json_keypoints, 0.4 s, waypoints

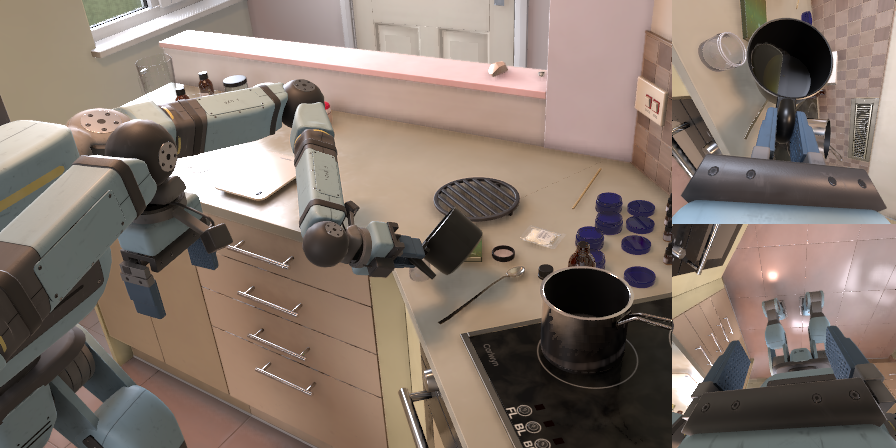R 432 22 342, 0 0 -100, 0 -100 0, 94. L 536 472 117, 57 70 -43, 60 0 80, 19. Camera 994 -487 833, -46 72 -52, 87 47 -11
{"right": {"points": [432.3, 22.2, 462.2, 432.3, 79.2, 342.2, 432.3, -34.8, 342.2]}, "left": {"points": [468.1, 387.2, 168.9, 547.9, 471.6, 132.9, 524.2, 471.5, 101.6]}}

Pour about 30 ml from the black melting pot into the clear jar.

{"right": {"points": [432.1, 21.8, 462.4, 432.1, 78.8, 342.3, 432.1, -35.2, 342.4]}, "left": {"points": [455.4, 387.1, 159.9, 533.8, 471.2, 124.1, 523.3, 471.4, 107.1]}}
